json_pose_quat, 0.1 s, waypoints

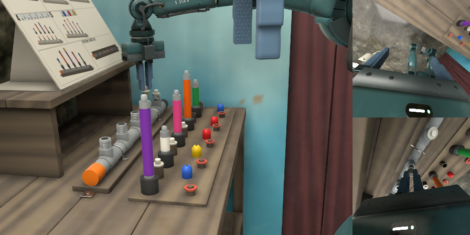R 526 -452 131, 0 0 -100, -88 -48 0, 11. L 368 224 321, 0 0 -100, 0 -100 0, 110. Base. Camera 453 629 365, -1 -96 -29, -100 2 -4
{"right": {"position": [0.526, -0.452, 0.131], "rotation": [0.000, 0.860, -0.510, 0.000], "gripper": 0.011}, "left": {"position": [0.368, 0.224, 0.321], "rotation": [0.000, 1.000, 0.000, 0.001], "gripper": 0.110}, "base": [0.000, 0.000, 0.000]}

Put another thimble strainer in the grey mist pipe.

{"right": {"position": [0.526, -0.453, 0.112], "rotation": [-0.002, 0.862, -0.507, 0.002], "gripper": 0.009}}
